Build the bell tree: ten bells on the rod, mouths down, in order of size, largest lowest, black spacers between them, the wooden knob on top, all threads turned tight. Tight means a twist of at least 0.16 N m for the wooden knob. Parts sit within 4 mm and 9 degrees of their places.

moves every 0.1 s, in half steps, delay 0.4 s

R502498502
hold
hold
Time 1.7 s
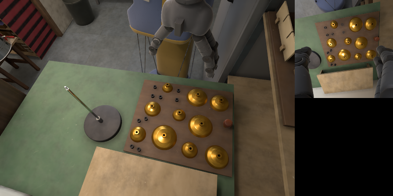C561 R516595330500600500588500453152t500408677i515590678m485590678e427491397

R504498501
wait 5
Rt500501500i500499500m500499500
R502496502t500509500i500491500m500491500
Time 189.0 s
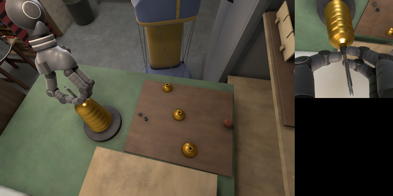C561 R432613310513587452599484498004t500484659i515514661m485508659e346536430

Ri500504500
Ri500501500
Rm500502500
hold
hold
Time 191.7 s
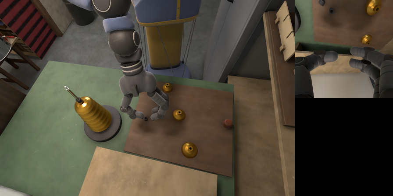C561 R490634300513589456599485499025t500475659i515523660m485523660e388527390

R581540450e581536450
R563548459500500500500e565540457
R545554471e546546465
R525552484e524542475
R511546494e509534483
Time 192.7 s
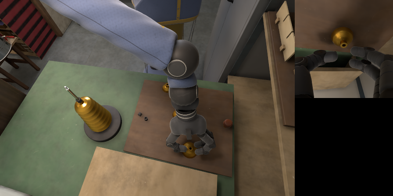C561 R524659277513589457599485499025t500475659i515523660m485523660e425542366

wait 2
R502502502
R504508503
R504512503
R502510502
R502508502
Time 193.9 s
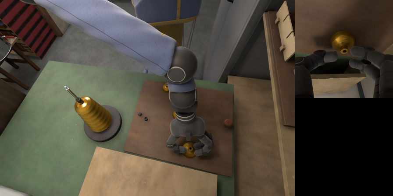C561 R524663277513589457599485499025t500475659i515523660m485523660e425544365

Ri500495500
Rt500503500i500495500m500495500
Rt500503500i500495500m500495500
Rt500503500i500495500
Rt500504500i500501500m500495501
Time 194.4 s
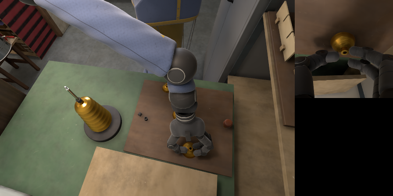C561 R524664277513589457599485499017t500480659i515520660m485520660e425545364

Rt500499499m500495500
Ri500501499m500495500
Rm500495499
Rt500504499i500497499m500498499
Rt500508497i500494498m500497498
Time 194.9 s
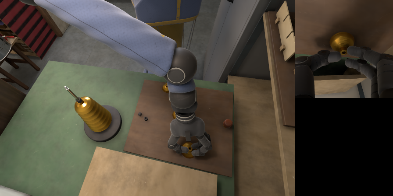C561 R524664277513589457599485499009t500483660i515517661m485513660e425545364

Rt500511495i500492496m500495496
Rt500509495i500492496m500496497
R504494503t500509495i500490496m500496498
R504480503
R502460502t500506496i500492497m500501501
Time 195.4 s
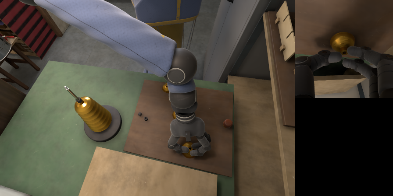C561 R524664277513589457599485499005t500485658i515516660m485507659e425545364

R501432504t500503498i500494498m500503503e496468514
R501410504t500504497m500503502e497454520
R501398504500500500500t500505497i500493498m500501501e499452522
R502398502t500506496i500492497m500499499e498454524
R495398503t500507495i500491496e496456524
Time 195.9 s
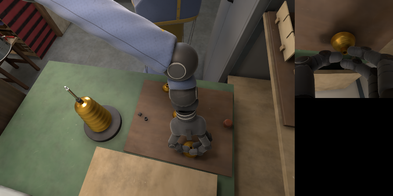C561 R524658277513589457599485499002t500486659i515517660m485504657e424543365

R491398507t500508495m500498499e492456527
R480400509t500509494i500490495m500497498e485456530
R472402512m500498499e477460531
R461406516t500510494i500489495m500498499e468464534
R454412521e462466537
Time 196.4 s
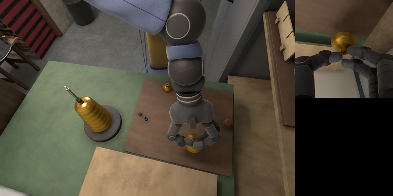C561 R523631278514589456599484499003t500485659i515516661m485505657e423529373

R444422524e453472539
R433428526e447476542
R425440527e441484543
R420448530e434490544
R418456532e432494544
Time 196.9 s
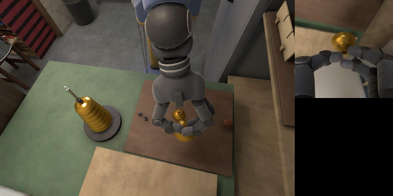C561 R512606282514589456599484499001t500486659i515517661m485502656e415516383

R414464533e430500546
R412470535e428506548
R410474535e428508550
R410476533e432510550
R410476533e434514550
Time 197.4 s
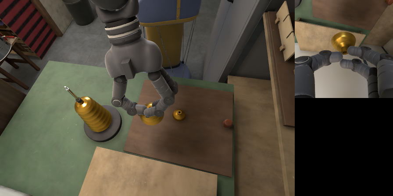C561 R490592289514589456599484499001t500486659i515517661m485502656e397511397

R410476535e434518550
R410474535e435518553
R410476535e439520553
R412480535e441522552
R416488532e446526546
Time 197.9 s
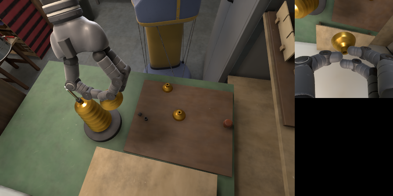C561 R464585298514589456599484499001t500486659i515517661m485502656e377513412

R427496527e451528541
R446504522e463526531
R465508515e475520518
R485504508500500502500
R499498504
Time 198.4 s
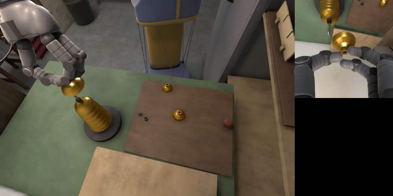C561 R438581307514589456599484499001t500486659i515517661m485502656e360518427

hold
hold
hold
R502506502
R504516503
